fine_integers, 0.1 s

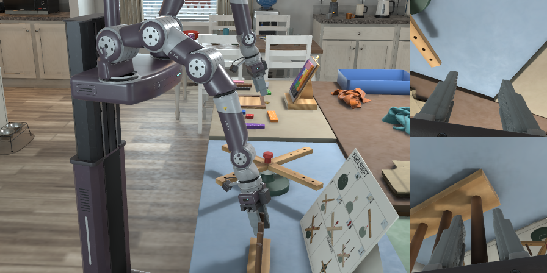R 543 -276 73, 30 -6 -95, 17 98 -1, 38. L 388 377 309, 27 16 -95, -50 87 1, 54. Base. Camera 784 -1507 808, -30 89 -34, 95 32 0
54340,-27645,7338,2437,28247,-509,3763,38766,37736,30895,-7269,27373,1245,5432,0,0,0

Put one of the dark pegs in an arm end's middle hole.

54511,-27703,7274,2437,28203,-503,3763,38738,37757,30898,-7269,27370,1241,5432,12,5,-1
